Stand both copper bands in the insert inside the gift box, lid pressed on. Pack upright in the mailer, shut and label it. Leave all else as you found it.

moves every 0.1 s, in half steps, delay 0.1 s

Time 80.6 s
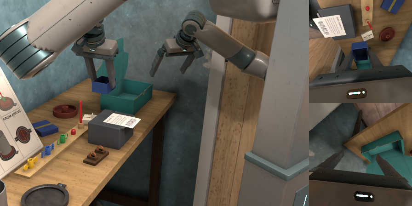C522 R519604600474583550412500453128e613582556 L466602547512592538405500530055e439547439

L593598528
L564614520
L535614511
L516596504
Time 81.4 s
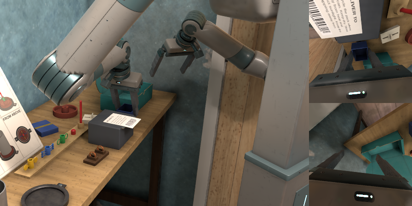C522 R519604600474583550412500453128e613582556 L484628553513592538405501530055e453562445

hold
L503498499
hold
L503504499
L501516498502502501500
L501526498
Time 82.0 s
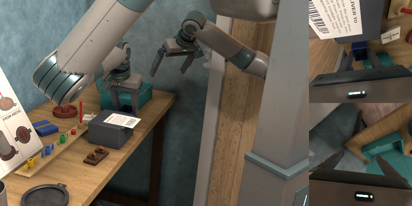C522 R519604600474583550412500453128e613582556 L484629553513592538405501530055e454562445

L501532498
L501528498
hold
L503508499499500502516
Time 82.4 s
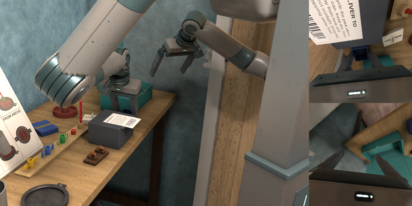C522 R519604600474583550412500453128e613582556 L484634553513591539405500531055e455563445

hold
hold
hold
hold
hold
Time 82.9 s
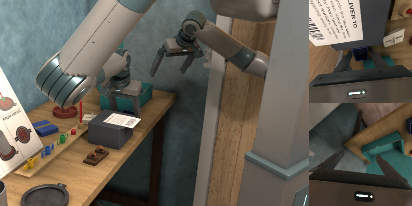C522 R519604600474583550412500453128e613582556 L484634553512592538405500531071e455563445

hold
hold
L500498500
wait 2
L496472489
L491444482
L477408480496496500500
L463388484490490502485
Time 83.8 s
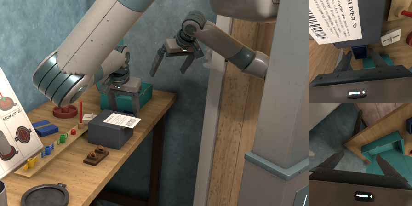C522 R519604600474583550412500453128e613582556 L483630551512592538405500531071e454562444

L443380494483484503500
L425390503478478505484
L407424508471472504500
L396464511469468505485
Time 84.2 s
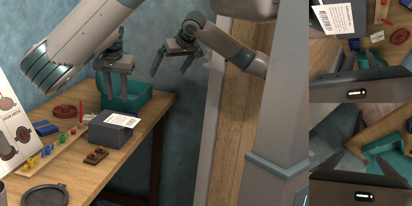C522 R519604600474583550412500453128e613582556 L473613550508595531403501523041e447556446

L394518510468466506500
L402556509471468505500
L426576506478476505500
L453574506485484504500
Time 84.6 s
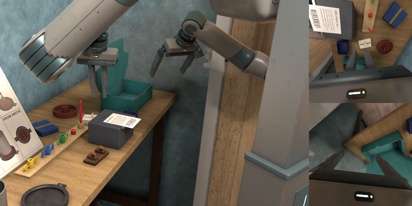C522 R519604600474583550412500453128e613582556 L457615552502599516400501505026e443553456

L477552502
L490528502
hold
hold
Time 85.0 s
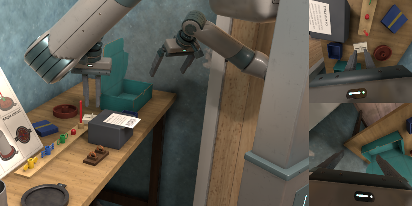C522 R519604600474583550412500453128e613582556 L453623552500599511400500500026e445555460

hold
hold
L502516501
L503534504
L503548504
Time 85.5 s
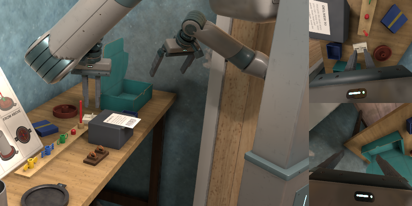C522 R519604600474583550412500453128e613582556 L452624552500599511400500500026e445555460

L503548504
L503538504
L503524504500500500500
L502516501
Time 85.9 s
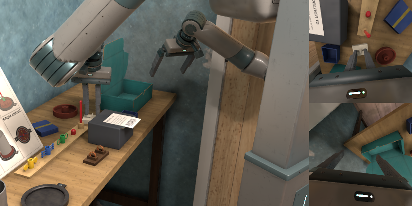C522 R519604600474583550412500453128e613582556 L453632553500599511400500500026e447557461

L502510501
L501508498
hold
hold
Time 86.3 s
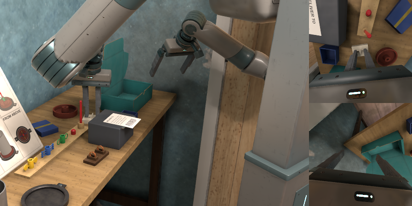C522 R519604600474583550412500453128e613582556 L453634553500599511400500500026e448558462

hold
L502498501500500500493
hold
L502498501500500500493
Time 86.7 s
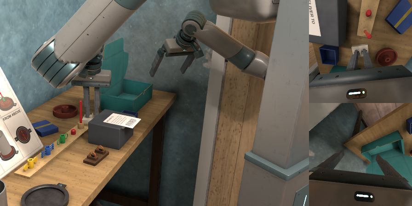C522 R519604600474583550412500453128e613582556 L452634553500599511400500500019e448558462

hold
L503498499499500502496
hold
L503496499500500500497
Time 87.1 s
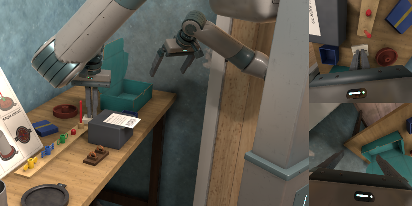C522 R519604600474583550412500453128e613582556 L452634554500599510400500500007e448558462

hold
hold
L501498498
L501498498500500500497
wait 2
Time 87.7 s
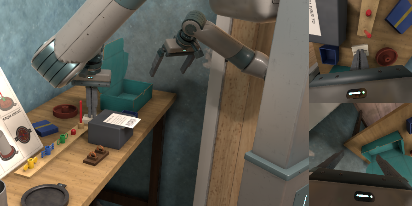C522 R519604600474583550412500453128e613582556 L452634553500599510400500500003e448558462

L503472499499500502504
L504448500500496500500
L515434501502484501500
L527438500504470500500
L538456499507460499500
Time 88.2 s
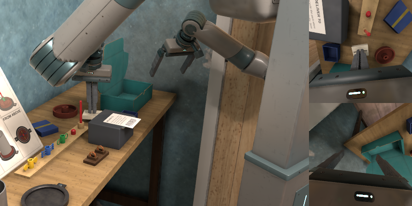C522 R519604600474583550412500453128e613582556 L453628554500599511400500498003e447557462

L542472501507454499500
L545484500507452499500
L544486502507450499500
L545488500507450499500
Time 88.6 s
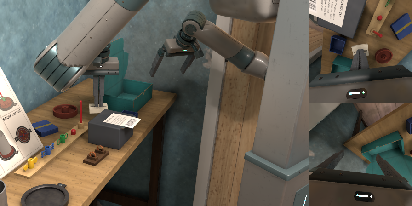C522 R519604600474583550412500453128e613582556 L459623554497599514403501475003e450560460

L545488500507450499500
L543490499507452499500e541530498
L543490499507452499500
L543490499507452499500
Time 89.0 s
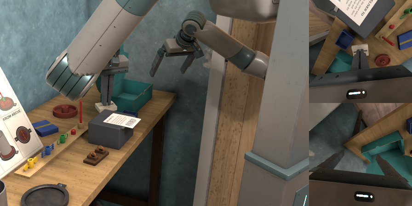C522 R519604600474583550412500453128e613582556 L465621554494598516413503450003e457565459

L545490500507452499500
L543490499507450499500
L543490499507450499500
L543490499507450499500
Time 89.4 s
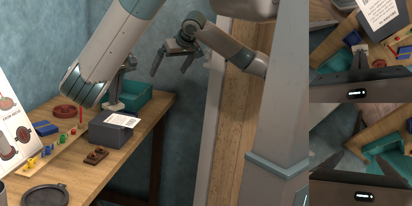C522 R519604600474583550412500453128e613582556 L471620554490598518427505432003e465570459

L543490499507452499500
L543490499507452499500
L541494498507454499500
L535506497507462499500
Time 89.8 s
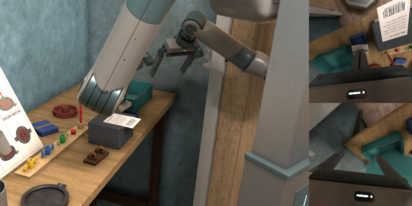C522 R519604600474583550412500453128e613582556 L478619554486597519451509414003e475575460

L524518496504472500500
L514518498502482501500
L507512499
hold
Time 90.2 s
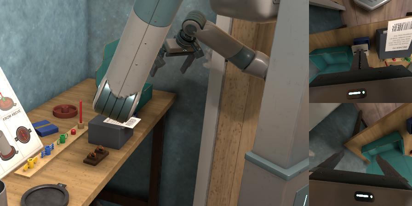C522 R519604600474583550412500453128e613582556 L483621554483597518467512406003e483579460

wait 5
L499498497
hold
hold
L504506493501500498500e494498495
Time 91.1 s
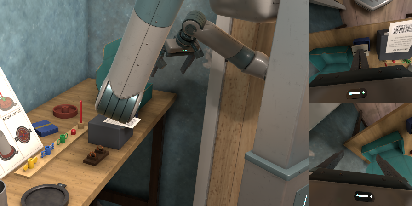C522 R519604600474583550412500453128e613582556 L483621554482597518468512406003e484579461

L505512489499498497500
L504516487
L504514491
L503512495
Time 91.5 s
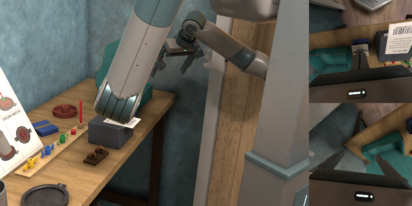C522 R519604600474583550412500453128e613582556 L483623553483597518469512406003e484579459

L502510496
L503506495
L504504493
L505502494498502499500
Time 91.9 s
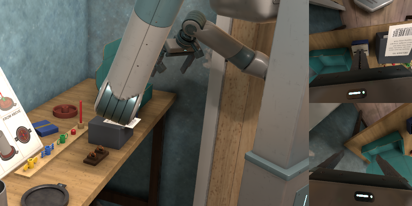C522 R519604600474583550412500453128e613582556 L483625552483597517469512405003e484579458

L505502494495502497500
L504504497487502494500
L500506500482500491500
L499508502478500489500
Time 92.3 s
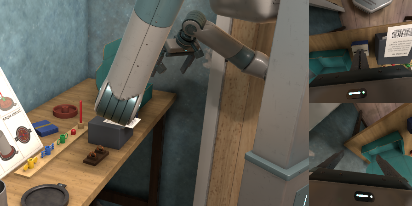C522 R519604600474583550412500453128e613582556 L484626551484598515469510406003e484579459

L499512502478500489500
L499514502484500492500
L502516501
L500520500
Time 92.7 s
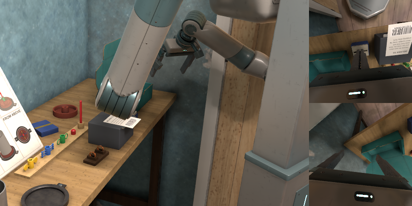C522 R519604601474583550412500453128e613582556 L484628552490599504469501405003e483578466

L500522500
L500524500
L501522498
L502516501
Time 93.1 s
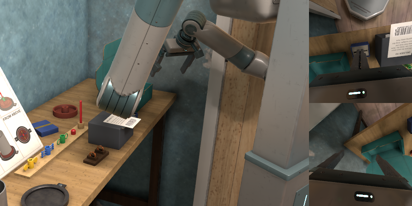C522 R519604600474583550412500453128e613582556 L483631552491600502469500405003e484578467

L503512499
hold
L501502498
hold
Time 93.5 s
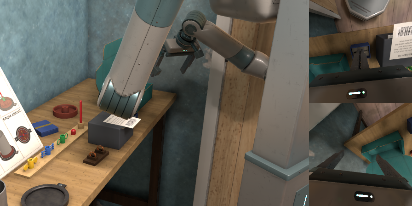C522 R519604600474583550412500453128e613582556 L484633552491600503469500405003e485579466

hold
L501500498500500500513
hold
hold
hold
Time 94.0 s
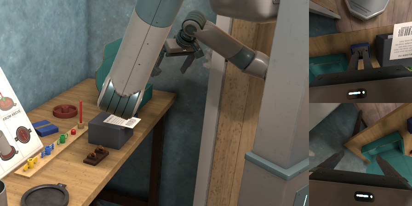C522 R519604600474583550412500453128e613582556 L484633552491600503469500405016e485579466

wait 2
L502470496498500499500
L501444489497500501500
L494426477493498501500e479490512
L483424458486498502500e463484511
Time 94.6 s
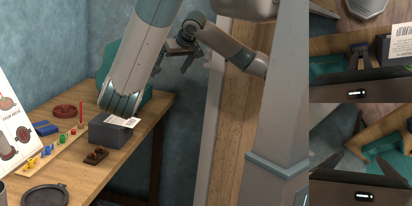C522 R519604600474583550412500453128e613582556 L484630552491600502469499405016e484579467

L475426447483496503503e402456514
L467424432476496504500e328412518
L459418415471494504500e283370524
L456414391469496500500e289352512
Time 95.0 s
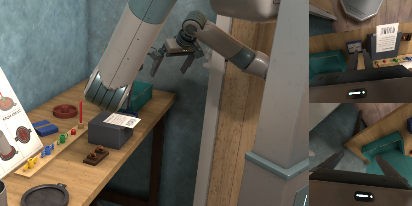C522 R519604600474583550412500453128e613582556 L481619545489599495470492405019e472573468

L463412372468500493500e326360487
L482418361473506482500e361374456
L503430359480514472500e383382431
L521448359489522463500e396380408
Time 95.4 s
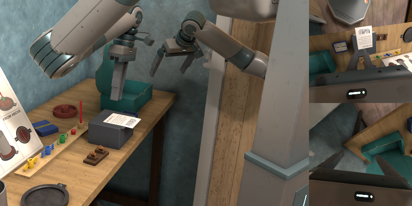C522 R518604601474583550412500453128e613582556 L475606528490598480470478407019e443552467

L531468361496526458500e416390385
L522500370507522463500e445412359
L502542387518512478500e476438336
L476580412528502494500e506464331
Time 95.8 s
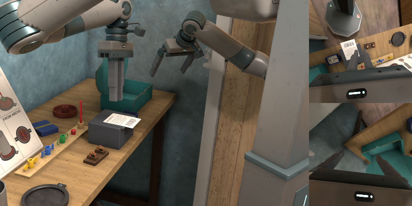C522 R519604600474583550412500453128e614582556 L478600507506597478455483412019e429535451

L451604442535492511500
L445608466531488518500
L453598481525488517500
L470574492516492512500
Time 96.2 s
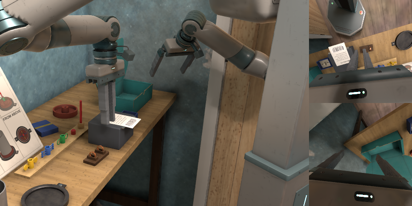C522 R519604600474583550412500453128e613582556 L472614496506600493456497410019e430531426

L487544496
hold
hold
hold
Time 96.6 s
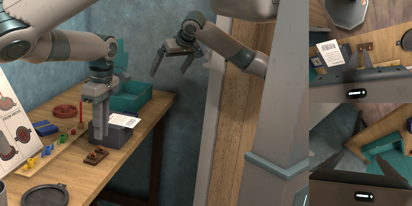C522 R519604600474583550412500453128e613582556 L468624495501600500460500409019e433532421

hold
L502498501
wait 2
L503498504
hold
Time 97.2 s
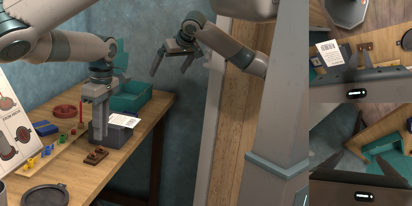C522 R519604600474583550412500453128e613582556 L468624495500600500460501409019e433532421

hold
hold
hold
L501516498
L500534496499500502500
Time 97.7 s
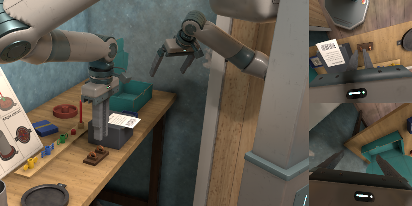C522 R519604600474583550412500453128e613582556 L468624495500600500460501409019e433532421

L500542496
L502536496
L501524498
L503516499
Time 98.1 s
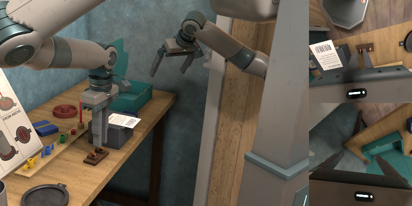C522 R519604600474583550412500453128e613582556 L468630495500600500460500409019e435534422

L503510499
L503508499
hold
L503502499
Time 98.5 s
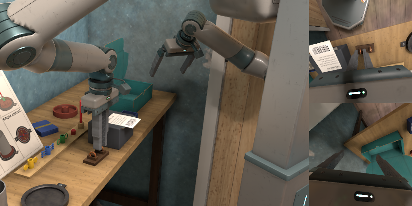C522 R519604600474583550412500453128e613582556 L468632495500600500460500409019e435536422

hold
L503500499500500500495
hold
L502498501500500500495
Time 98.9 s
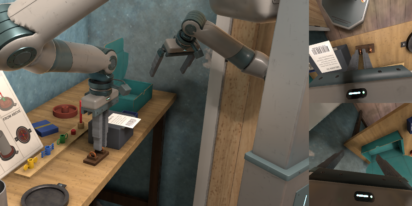C522 R519604600474583550412500453128e613582556 L468632494500600500460500409014e435536422

hold
L502498501500500500497
hold
L503498499500500500497
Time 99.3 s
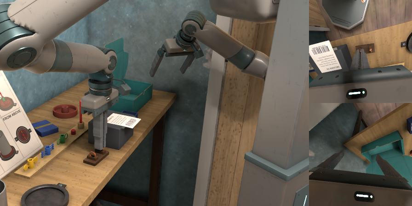C522 R519604600474583550412500453128e613582556 L468632495500600500460500409005e435536422

hold
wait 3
L503498499499500502505
hold
hold
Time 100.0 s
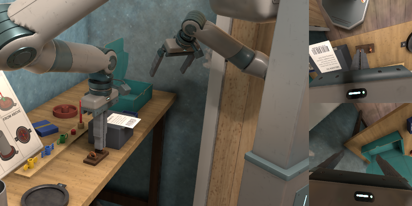C522 R519604600474583550412500453128e613582556 L468632494500600500460500409004e435536422

L503498499500500500500
hold
hold
L503498499
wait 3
L503470504500502500500
L506444510500508500500
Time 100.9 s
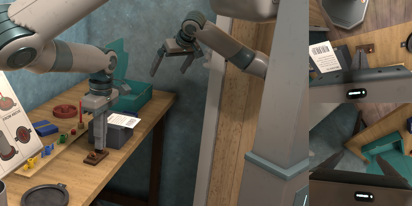C522 R519604600474583550412500453128e613582556 L468632494500600500460500409004e435536422

L510422529500520500500
L517418551500534500500
L521424566500544500500e476498571
L524432574500550500500
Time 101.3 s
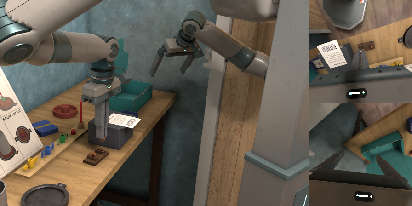C522 R519604600474583550412500453128e613582556 L469623498500600500452500412004e433534424

L524444574500550500500
L524456574500552500500
L524468574500552500500
L524478574500552500500
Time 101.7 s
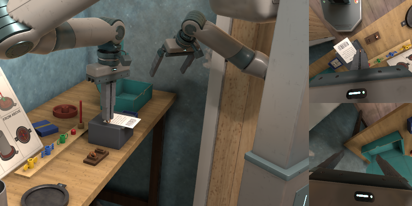C522 R519604600474583550412500453128e613582556 L472614509500600500430500428004e430535437

L524486574499552502500
L525490575500550500500
L524494577500552500500
L524498574500552500500
